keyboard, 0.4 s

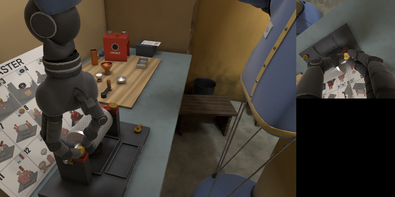R -144 336 327, -1 100 0, -76 -1 -65, 9, tips 0 -15 175, 15 15 176, -15 16 177. Camera 1293, 1 55 84, 100 -3 0

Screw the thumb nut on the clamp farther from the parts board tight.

> a2 w2 q42 z12 thumb 0 -1 0 index 0 1 0 middle 0 1 0
